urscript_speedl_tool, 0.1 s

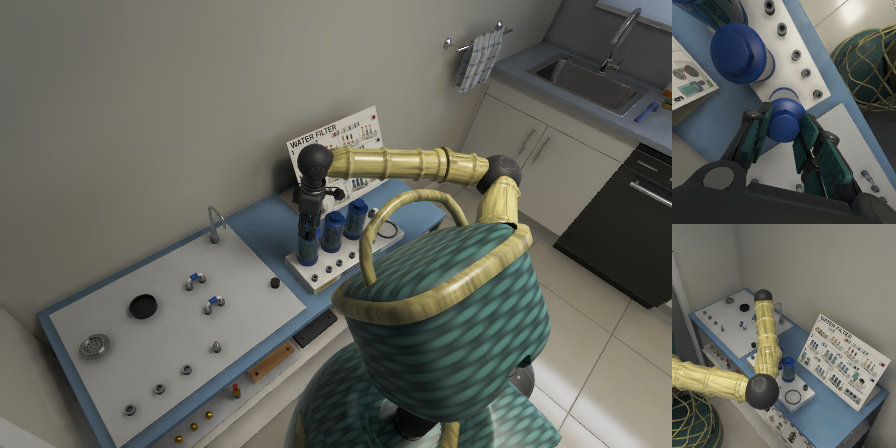R 16 798 718, 0 100 0, -18 0 -98, 36. Camera 986, 8 73 67, 99 -11 0

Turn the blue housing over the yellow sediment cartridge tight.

speedl(in_tool([0.005, 0.003, 0.002, 0.00, 0.00, 1.91]), a=5)
rq_move(206)
